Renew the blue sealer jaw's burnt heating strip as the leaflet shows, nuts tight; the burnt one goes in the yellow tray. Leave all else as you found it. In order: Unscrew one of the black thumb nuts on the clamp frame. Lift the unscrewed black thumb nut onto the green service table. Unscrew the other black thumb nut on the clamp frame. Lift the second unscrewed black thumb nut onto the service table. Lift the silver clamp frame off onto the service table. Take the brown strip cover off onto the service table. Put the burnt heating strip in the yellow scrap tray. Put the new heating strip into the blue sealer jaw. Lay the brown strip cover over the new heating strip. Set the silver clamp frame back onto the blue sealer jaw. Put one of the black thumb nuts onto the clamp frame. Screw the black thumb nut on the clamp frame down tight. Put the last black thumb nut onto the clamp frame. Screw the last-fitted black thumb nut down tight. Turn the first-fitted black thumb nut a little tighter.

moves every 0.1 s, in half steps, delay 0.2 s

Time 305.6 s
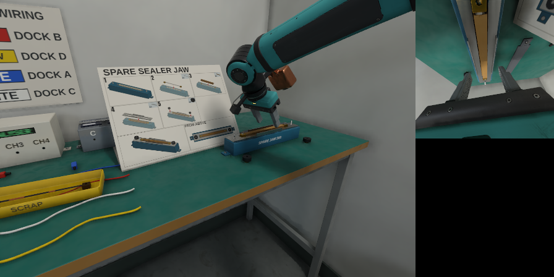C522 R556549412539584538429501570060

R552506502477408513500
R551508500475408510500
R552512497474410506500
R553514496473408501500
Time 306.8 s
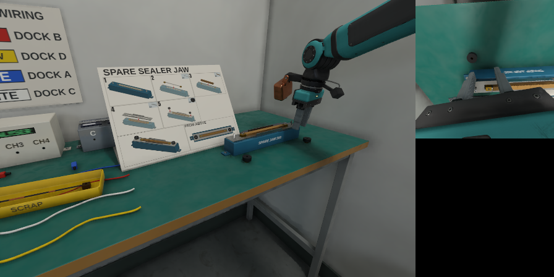C522 R584557412494600506433501425042

hold
hold
hold
R500498497
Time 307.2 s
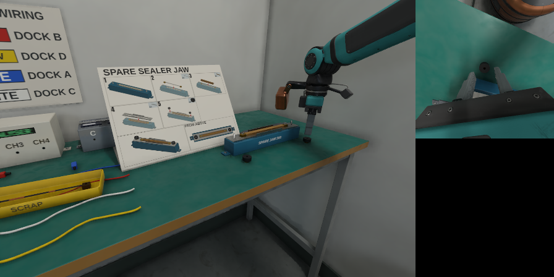C522 R590560412499600500454500411042

hold
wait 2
R500514497
R500528497
R500538497
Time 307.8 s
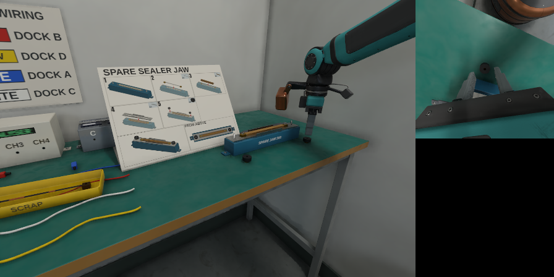C522 R590560412499600500454500411042

R500538497
R502526496
R500514497
hold
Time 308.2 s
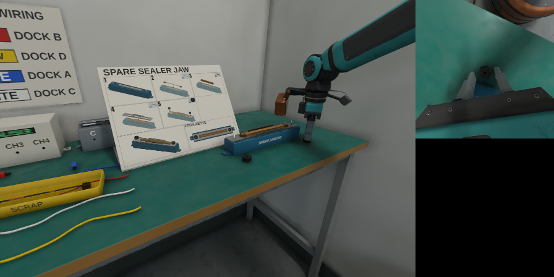C522 R590566412500600500454500411042

hold
R500498497499500498460
R500498497499500498460
R502498499500500500460
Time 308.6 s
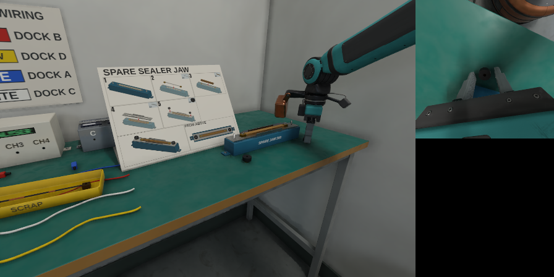C522 R590567412500600500454500411041

hold
hold
hold
hold
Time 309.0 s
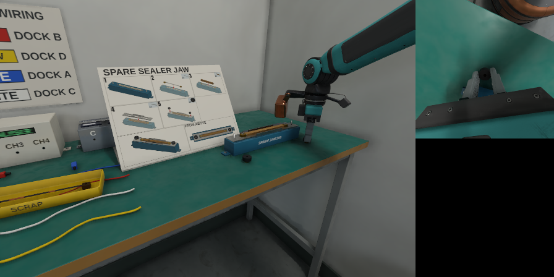C522 R590567412500600500454500411026

R499478498500482500500
R497458500500458500500
R494440505500420500500
R492434512500390500500
R487436518500368500500
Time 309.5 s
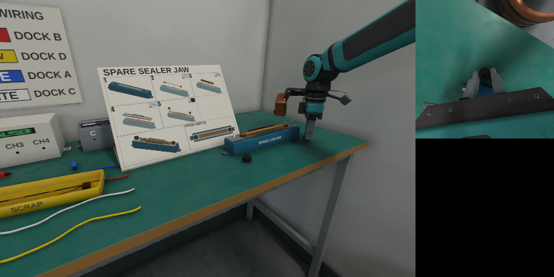C522 R590561412500600500478500402026

R483442526500356500500
R479450532500352500500
R476458537500352500500
R471464544500352500500
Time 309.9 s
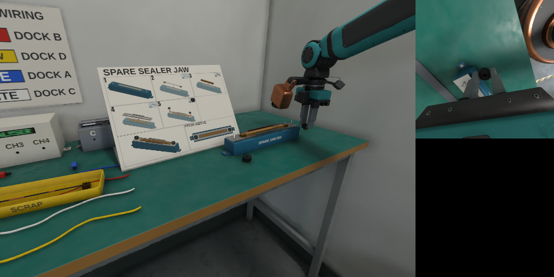C522 R588553416500600500543500410026

R467474549500354500500
R467488549500366500500
R471498544500388500500
R480504529500424500500
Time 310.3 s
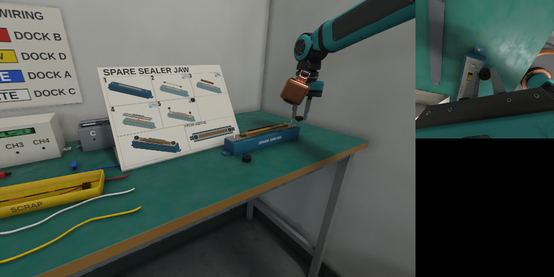C522 R583549423500600500594500467026

hold
R495498504502484499500
hold
hold
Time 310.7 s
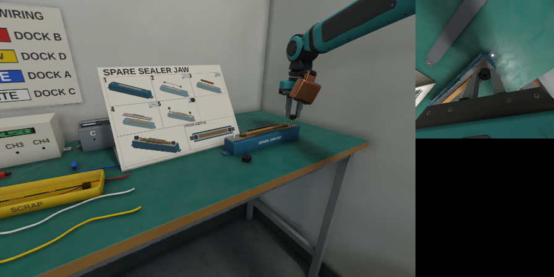C522 R580550427500600500600500499026

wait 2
R500506497
R500514497
R500522497
R500526497
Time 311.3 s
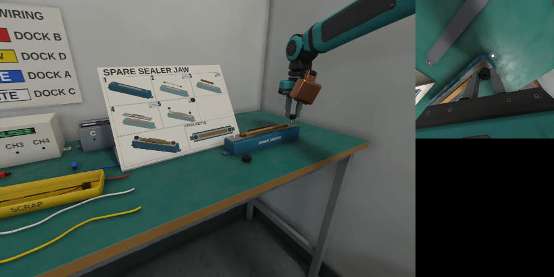C522 R580550427500600500600500500026

R500520497
hold
hold
hold
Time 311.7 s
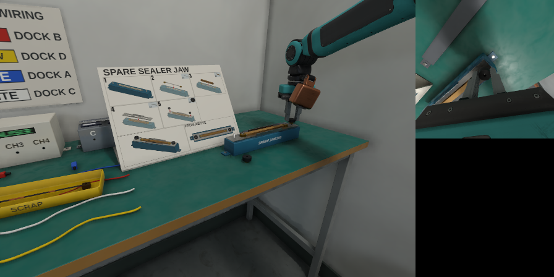C522 R580554427500600500600500500026

R500500497500508500500
R500500497500522500500
R500500497500560500500
R500502497500598500500
R500502497500630500500
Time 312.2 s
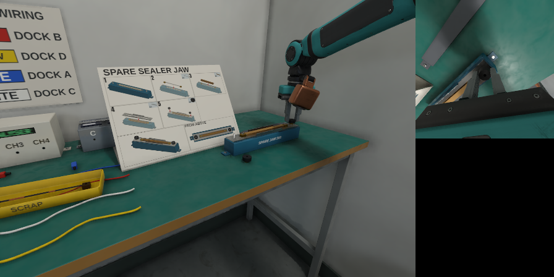C522 R580554427500600500600500494026

R500502497500644500500
R500502497500648500500
R500502497500650500500
R499502498500650500500
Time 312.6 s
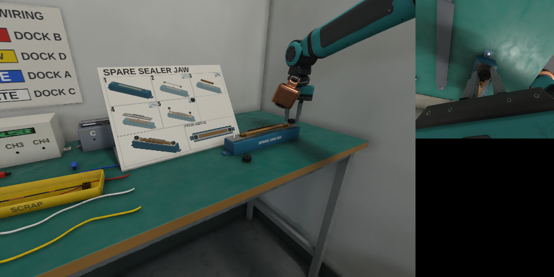C522 R580554427500600500575500434026

R499502498500652500500
R499502498500652500500
R499502498500652500500
R499502498500652500500
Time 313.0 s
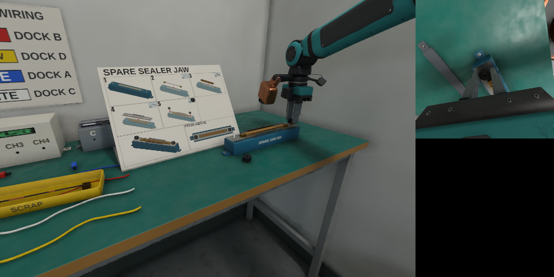C522 R581554427500600500504500400026

R500502500500650500500
R500502500500650500500
R500502500500650500500
R500502500500652500500
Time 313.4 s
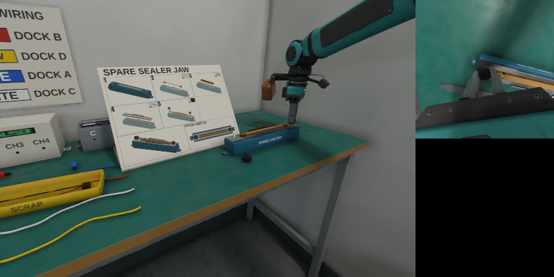C522 R580554427500600500430500428026

R500502500500652500500
R500502500500652500500
R500502500502652499500
R500502500502652499500
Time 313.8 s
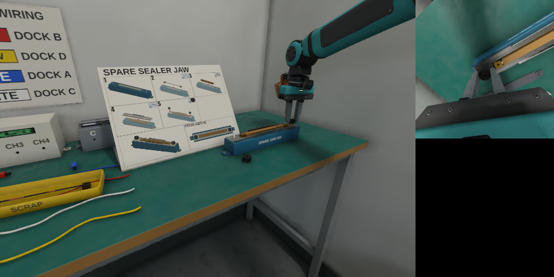C522 R580554427500600500400500501026

R500502500500652500500
R500502500500650500500
R502502499499650498500
R502502499499650498500
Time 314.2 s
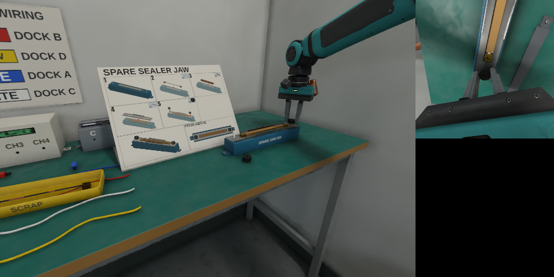C522 R580554427499600500433500574026

R502502499499652498500
R502502499499652498500
R502502499500652500500
R502502499500652500500
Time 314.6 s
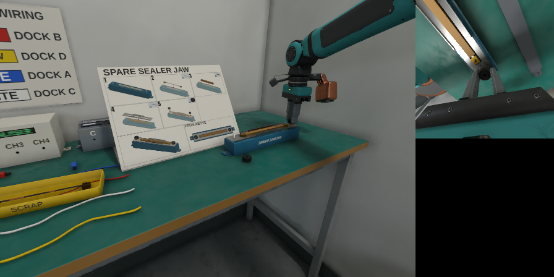C522 R580554427500600500507500600026

R502502499500644500500
R502500499498606501500
R502500499498562501500
hold
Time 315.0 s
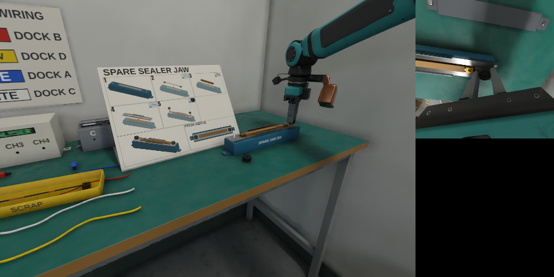C522 R580554427500600501576500565026

hold
hold
hold
R500500497500492500510
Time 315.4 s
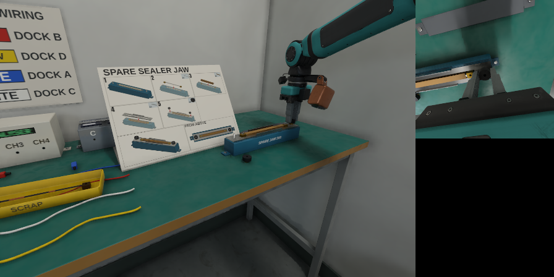C522 R580554427500600500587500550026

R500500497500478500508
R500500497500440500500
R500498497500402500500
R500498497500372500500
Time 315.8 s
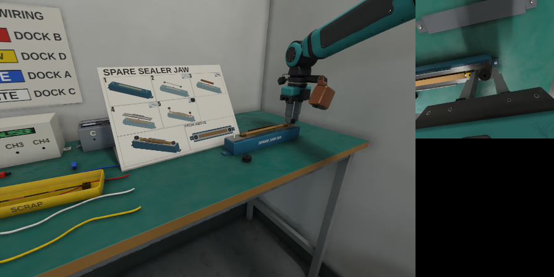C522 R580554427500600500577500564034

R502496499500358500500
R500496500500352500500
R499496498500350500500
R499498498500350500500
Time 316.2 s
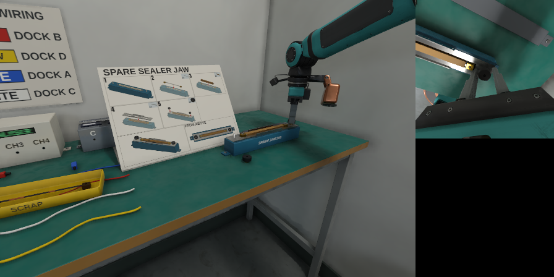C522 R581554427500600500512500599034

R500498497500350500500
R500496497501350502500
R500496497501350502500
R500496497501350502500
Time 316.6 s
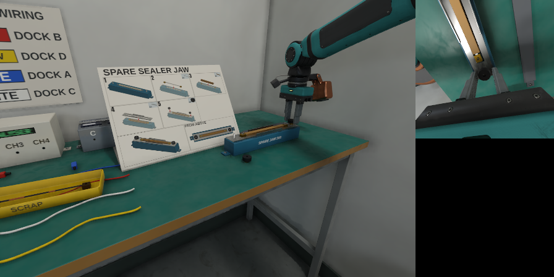C522 R580554427500600499436501577034

R500498497503350500500
R500498497503350500500
R500498497501350502500
R500496497500350500500
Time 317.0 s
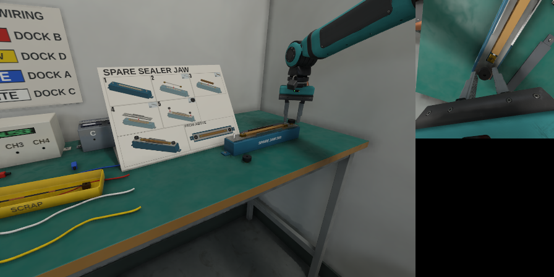C522 R580554427500600500401500516034

R499496498500352500500
R499496498500352500500
R500498497501350502500
R500498497501350502500
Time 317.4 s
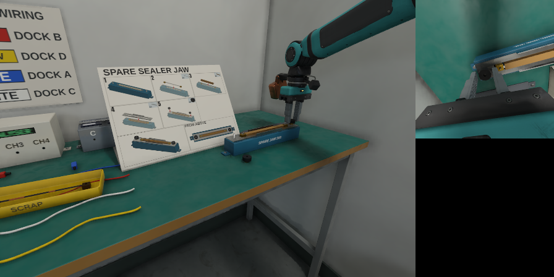C522 R580554427500600500420500440034

R502498499500350500500
R502496499500350500500
R500498500500350500500
R500498497498350501500
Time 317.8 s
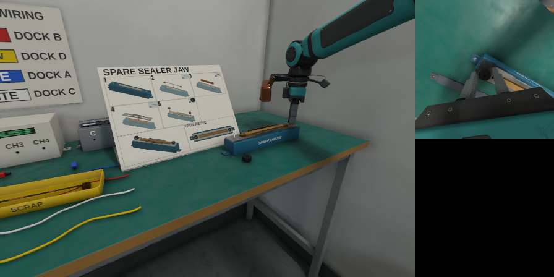C522 R580554427500600500499500400034

R500498497500350500500
R500496497500350500500
R499496498500350500500
R499496498500352500500
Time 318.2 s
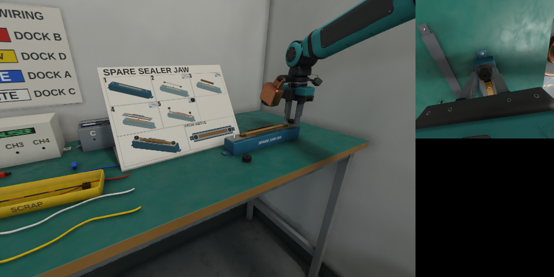C522 R581554427500600500565500424034

R499498498500358500500
R500498497500396500500
hold
R500498497499476498500
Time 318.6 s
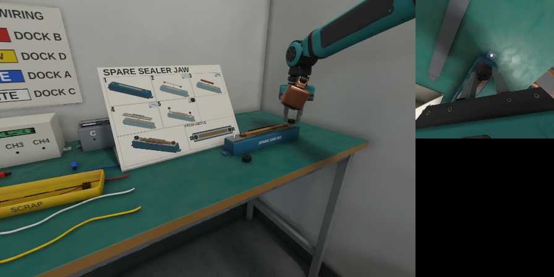C522 R580554427499600500599501489034

hold
hold
hold
R500496497500508500483
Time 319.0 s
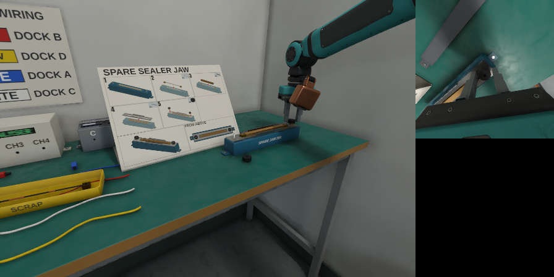C522 R580554427500600499600500500034

R500496497500522500500
R502496499500560500500
R502496499500598500500
R502496499502630499500
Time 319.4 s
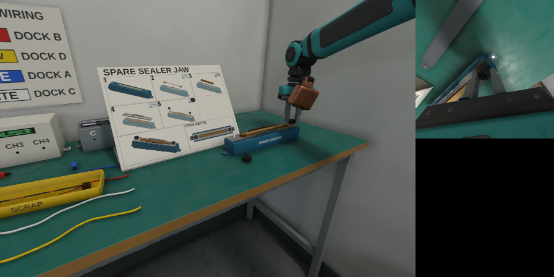C522 R580554427500600499599500490026

R500496497502644499500
R500496497502648499500
R499496498502650499500
R500496500500650500500
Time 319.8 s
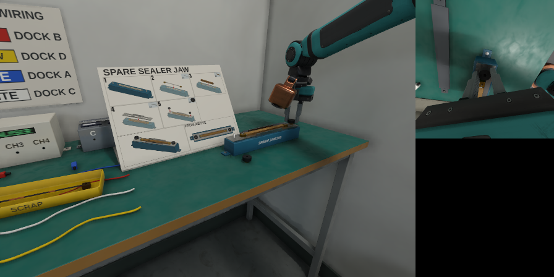C522 R580554427500600500568500426026

R500496500500650500500
R500496500500650500500
R500496500500650500500
R500496500500650500500
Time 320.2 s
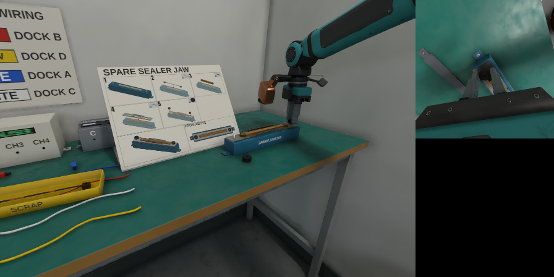C522 R580554427500600500483500401026

R500496500500650500500
R500496500500650500500
R500496500500650500500
R500496500500650500500
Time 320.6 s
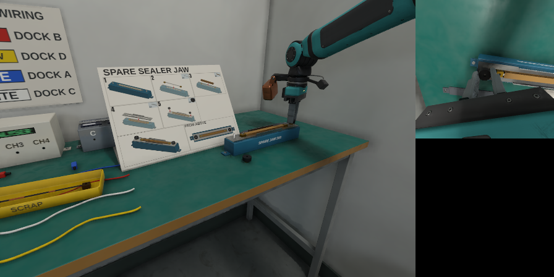C522 R580554427500600500417499445026

R500496500500650500500
R500496500500650500500
R500496500500650500500
R500496500500650500500
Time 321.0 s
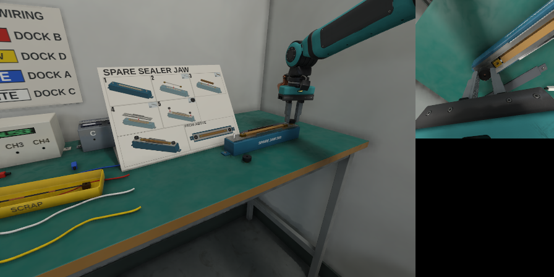C522 R580554427499600500401499513026

R500496500499650498500
R502496499499650498500
R502496499499648498500
R502496499499648498500
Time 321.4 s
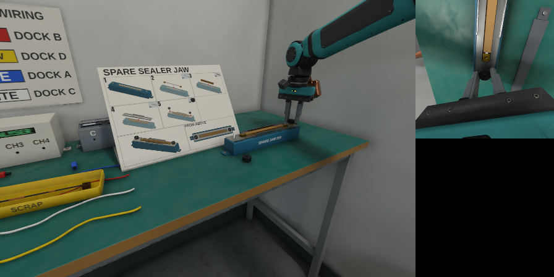C522 R580554427499600500441500581026

R502496499499650498500
R502496499499650498500
R502496499499650498500
R502496499499650498500
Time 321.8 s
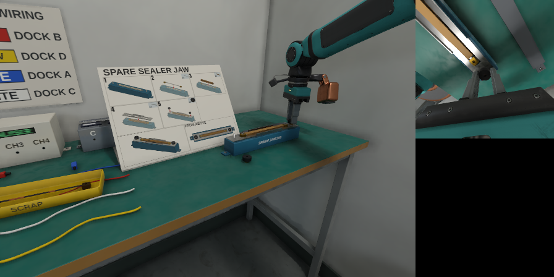C522 R580554427500600500518500598026

R502496499498642501500
R502496499498606501500
hold
hold
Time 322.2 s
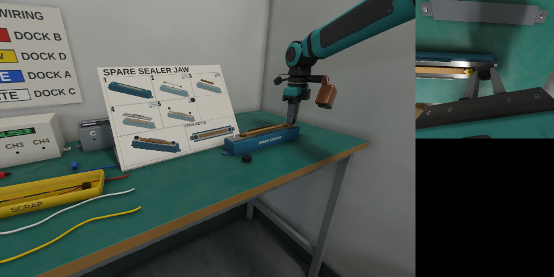C522 R580554427500600500581500559026

hold
hold
hold
R502496499500492500510
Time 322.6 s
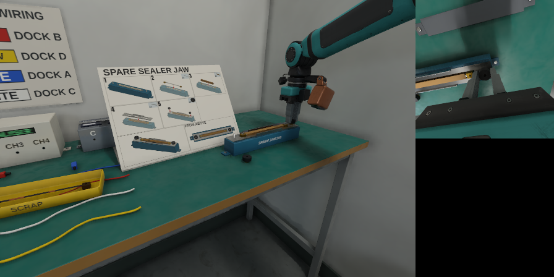C522 R580554427500600500587500550026

R502496499500478500508
R499498498500440500500
R499498498500402500500
R499498498500370500500
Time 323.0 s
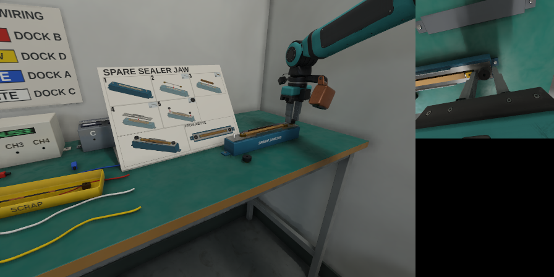C522 R581554427500600500581500558034

R500498497500356500500
R500498497500352500500
R500498497500350500500
R500498497500350500500
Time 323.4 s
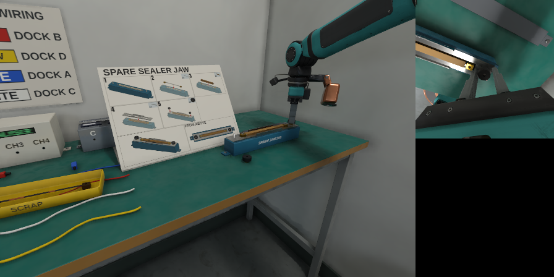C522 R581554427500600500522500598034

R500496497500350500500
R500496497501350502500
R499496498501350502500
R499498498501350502500
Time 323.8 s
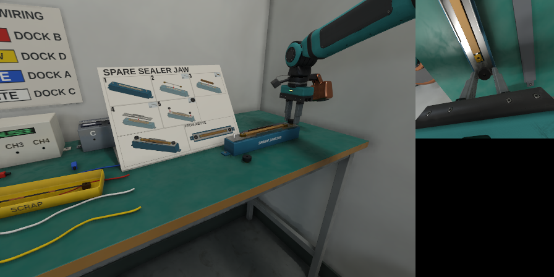C522 R581554427500600499444501583034

R500498497503350500500
R500498497503350500500
R500498497501350502500
R500498497500350500500
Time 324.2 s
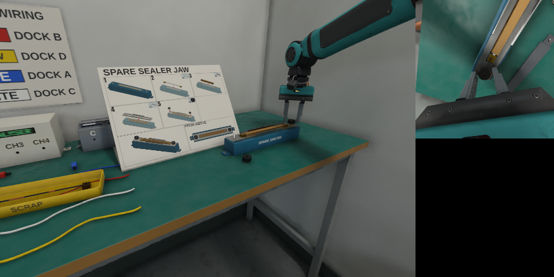C522 R580554427500600500401500516034

R499498498500352500500
R500496497500352500500
R500496497500350500500
R500496497500350500500
